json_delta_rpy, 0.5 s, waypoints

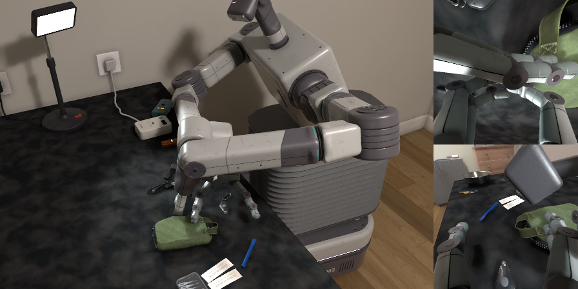R 542 470 40, 22 91 -35, 97 -24 0, 126, tips 0 -75 146, 12 74 147, -12 74 147. L 632 389 23, 14 -18 -97, 46 88 -9, 0, tips 0 9 129, 12 -10 132, -12 1 128. Camera 787 1168 765, -25 -78 -57, -95 31 0

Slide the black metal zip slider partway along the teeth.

{"right": {"position": {"x": -50.5, "y": -40.9, "z": 11.2}, "rotation": {"roll": -4.2, "pitch": 1.3, "yaw": -3.1}, "thumb": {"thumb_x": 0.0, "thumb_y": 0.1, "thumb_z": 0.1}, "index": {"index_x": 0.0, "index_y": -0.1, "index_z": 0.0}, "middle": {"middle_x": 0.0, "middle_y": -11.3, "middle_z": 4.0}}, "left": {"position": {"x": -1.2, "y": 0.1, "z": 0.9}, "thumb": {"thumb_x": 0.0, "thumb_y": -9.2, "thumb_z": -6.0}, "index": {"index_x": 0.0, "index_y": 11.3, "index_z": -5.7}, "middle": {"middle_x": 0.0, "middle_y": 2.5, "middle_z": -1.8}}}
